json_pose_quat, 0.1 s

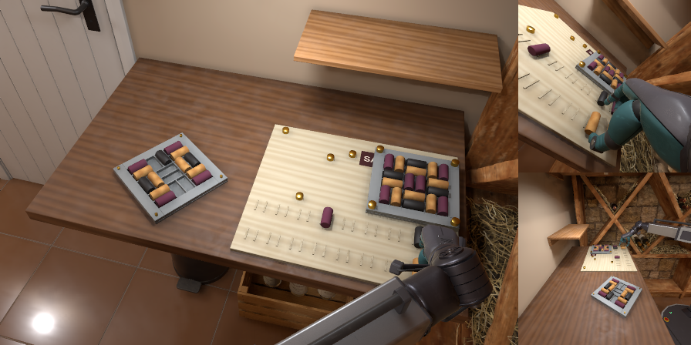R 518 -612 916, 12 -3 -99, 96 -25 13, 38, tips 15 8 122, 15 86 123, 6 36 86, -9 32 78, -18 32 70. Base. Camera 42 -300 1725, 66 1 -75, 1 -100 0
{"arm": {"position": [0.518, -0.612, 0.916], "rotation": [0.049, 0.789, 0.610, 0.041], "gripper": 0.038, "thumb": [0.015, 0.008, 0.122], "index": [0.015, 0.086, 0.123], "middle": [0.006, 0.036, 0.086], "ring": [-0.009, 0.032, 0.078], "little": [-0.018, 0.032, 0.070]}, "base": [0.000, 0.000, 0.000]}

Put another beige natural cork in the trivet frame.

{"arm": {"position": [0.519, -0.613, 0.900], "gripper": 0.026, "thumb": [0.015, 0.017, 0.122], "index": [0.015, 0.075, 0.123], "ring": [-0.009, 0.031, 0.078], "little": [-0.017, 0.033, 0.070]}}
